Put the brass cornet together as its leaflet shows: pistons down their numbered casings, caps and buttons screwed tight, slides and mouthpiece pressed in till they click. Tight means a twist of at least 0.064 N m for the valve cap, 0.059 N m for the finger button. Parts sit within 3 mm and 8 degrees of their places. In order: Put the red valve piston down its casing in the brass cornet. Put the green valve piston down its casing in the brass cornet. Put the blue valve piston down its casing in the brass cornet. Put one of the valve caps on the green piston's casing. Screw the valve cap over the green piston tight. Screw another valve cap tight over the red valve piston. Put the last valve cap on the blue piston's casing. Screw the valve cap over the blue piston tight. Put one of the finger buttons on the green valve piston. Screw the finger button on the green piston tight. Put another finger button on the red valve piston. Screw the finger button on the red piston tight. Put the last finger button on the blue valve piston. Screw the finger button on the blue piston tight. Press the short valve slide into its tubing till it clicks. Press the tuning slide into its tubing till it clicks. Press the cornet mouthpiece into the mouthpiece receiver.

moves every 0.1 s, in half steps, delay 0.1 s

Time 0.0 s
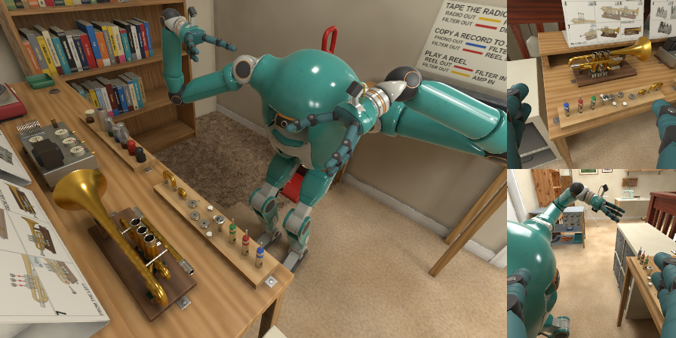C540 R473566472570520432431497428126t500425646i512574647m488574647e427627524 L534578366419545462457499590126t500575645i512426647m488426647e650579380

hold
R500496500 L500496500
R500484502e499486488 L500484502e497492497
R503470503e501472479 L500468502498500500500e497480495
R502456501498500500500e501460481 L500452502e497466497
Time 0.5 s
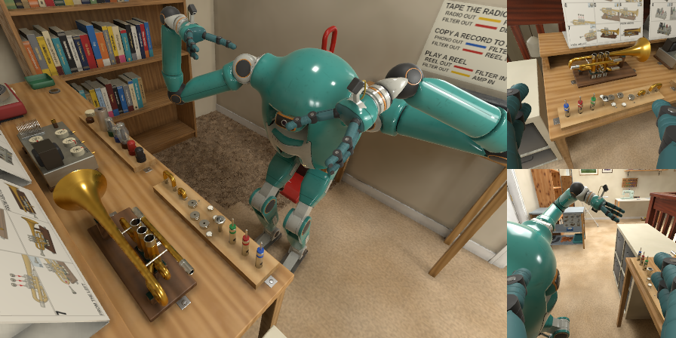C540 R473563472570520432431497428126t500425646i512574647m488574647e427626523 L534575367419545462457499590126t500575645i512426647m488426647e650578379

R502446501e498448484 L502446501e498460499
R500450502e501450487 L502448501500500500500e500458502
R500458502500500502500e506456492 L500454502e503456505
R500460502e509460494 L500458502499500502500e506452509
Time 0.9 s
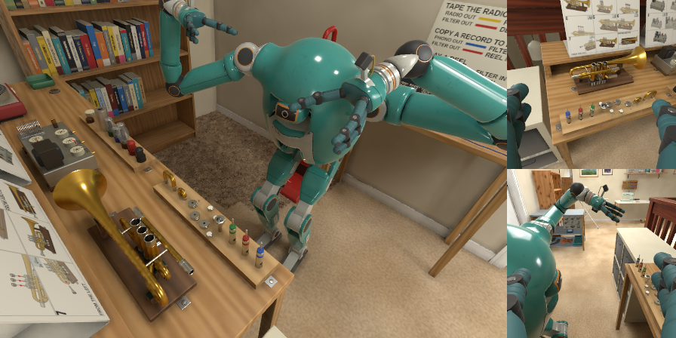C540 R473552472570520432431496428126t500425646i512574647m488574647e427616519 L534564367419544461457499590126t500575645i512426647m488426647e649570379

R502458501498500500500e511460493 L500456502e509448510
R502458501e513462495 L500460502e507448511
R500456502e513456495 L500456502e507442513
R500456500e516456496 L500454502e511436518
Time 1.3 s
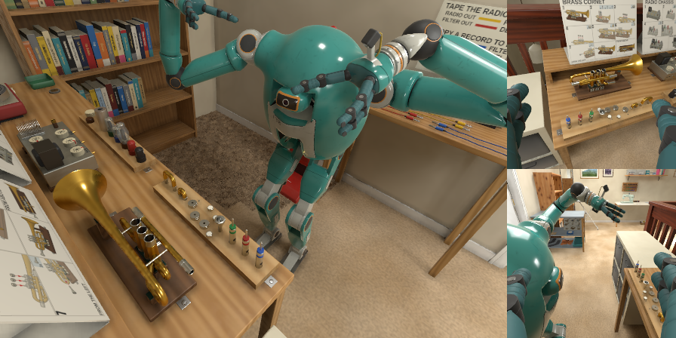C540 R474543473570520432431495428126t500425646i512574647m488574647e429607518 L534554367418543461457499590126t500575645i512426647m488426647e651559381

R500462500e518460498 L500460500e514432521
R500464500e520462499 L500464500e515428525
R498468499e523466502 L500470498e516418531
R497478495502502500500e530472505 L497480497501500498500e518398545
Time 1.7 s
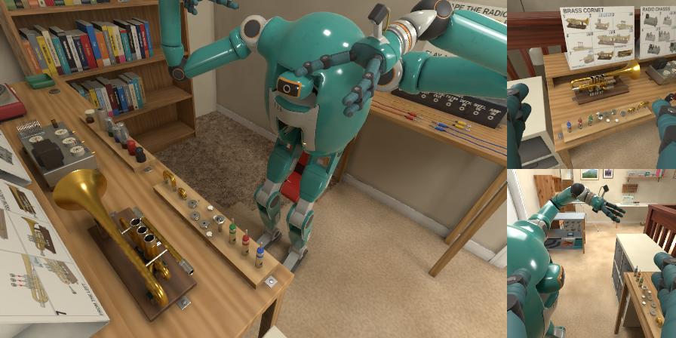C540 R474534473570520432431495428126t500425646i512574647m488574647e433598517 L534545367419543461457500590126t500575645i512426647m488426647e653544386

R494494491504502499500e526488506 L497500495503500497500e511402545
R494502493504500499500 L497508495
hold
L498498499500500500500
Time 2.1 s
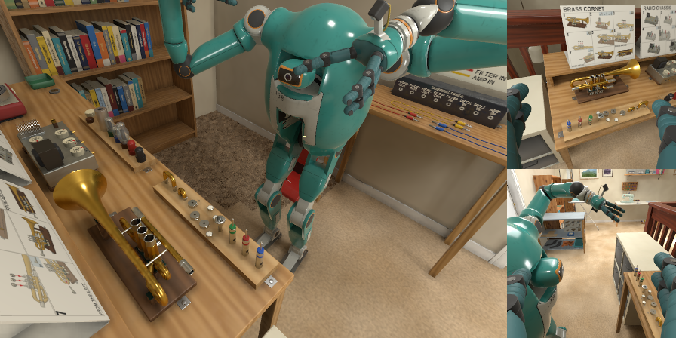C540 R473533471571520432431497427126t500425646i512574647m488574647e438595518 L534546366419545462457499590126t500575645i512426647m488426647e655526394

hold
hold
hold
R504496501500498498500
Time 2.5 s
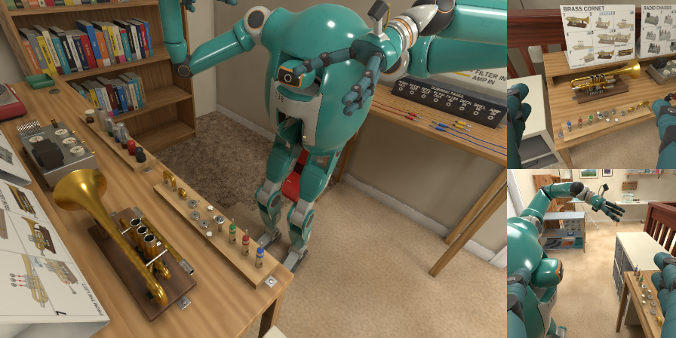C540 R473533471570521432431497428126t500425646i512574647m488574647e437595518 L534545366419545462457499590126t500575645i512426647m488426647e655526393

R509494502500496494500
R515492502503492489500e500500508
R521488503507490486500e498498515
R528482503508486482500e498496515
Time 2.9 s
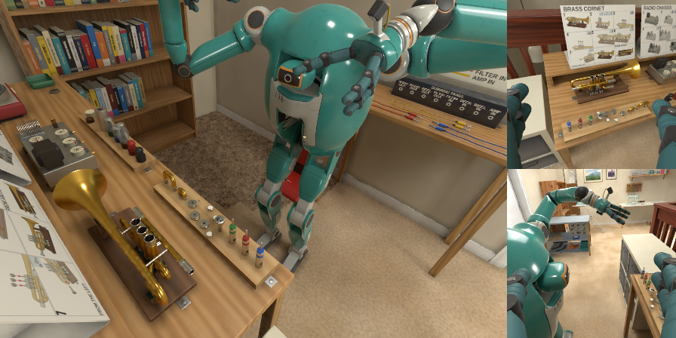C540 R475532472574518435434502425126t500425646i512574647m488574647e437595518 L534545366419545462457499590126t500575645i512426647m488426647e655526393

R532478504508482475500e500498515
R533476506513480470500e500500516
R533472508518478465500e498498517
R533464506521476460500e499496519
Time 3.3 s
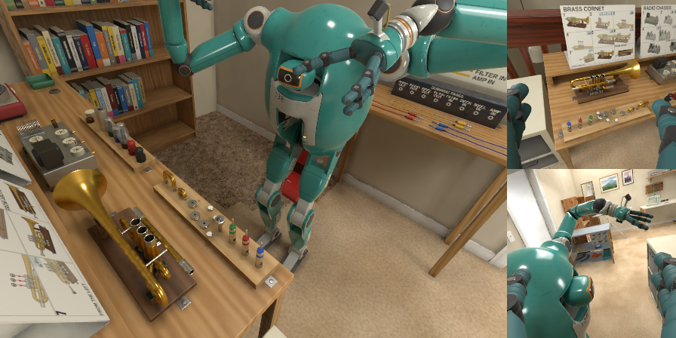C540 R482527473585507447447521418126t500425646i512574647m488574647e437594522 L534545366419545462457499590126t500575645i512426647m488426647e655526394

R528460503526476454500e500496523
R521454501530474447500e500496525
R511452493537474441500e501498527
R498450484542474436500e501498529
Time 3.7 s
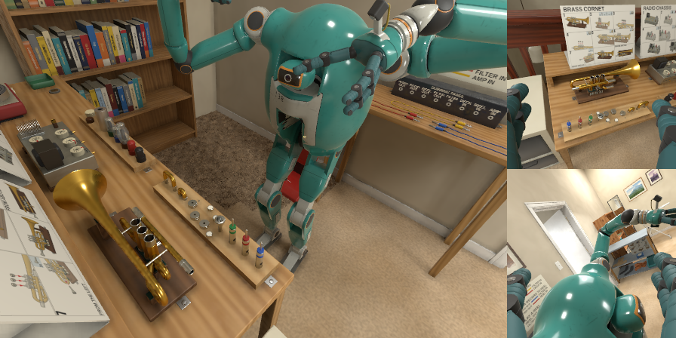C540 R488515474592481465482557420126t500425646i512574647m488574647e436593528 L534545366419545462457499590126t500575645i512426647m488426647e655526393

R484452471548476430500e502496531
R468458454555476424500e502498532
R451470438562478420500e502494532
R436488417570480416500e502492534
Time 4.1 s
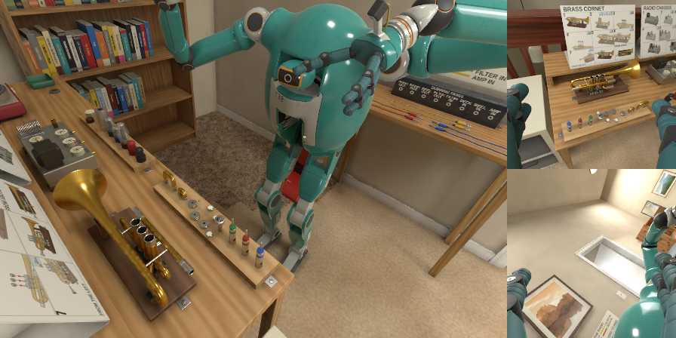C540 R481505465578447466533581451126t500425646i512574647m488574647e437592535 L534545366419545462457499590126t500575645i512426647m488426647e655527393

R423516400575484413500e505492536
R413548386580488410500e505490536
R408590379586490408500e505490538
R408634379592494407500e505488538
